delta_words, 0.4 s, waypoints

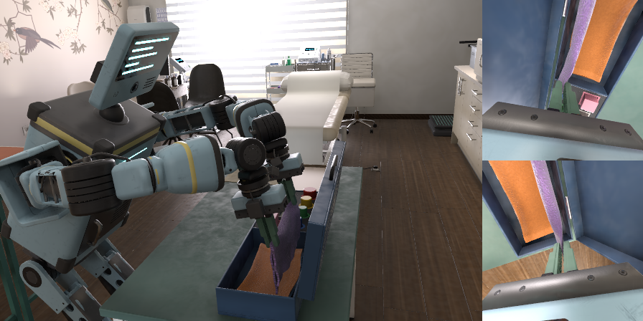R 39 467 817, 23 97 -8, 92 -24 -29, 6. L 104 465 1020, 24 97 -7, -92 25 29, 4. Base. Camera 654, -2 32 95, 100 7 0

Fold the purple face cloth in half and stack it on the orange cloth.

R right 20 down 26 near 6 tipright 1 open 1 L right 20 down 26 near 7 tipaway 0 close 1 B500500500
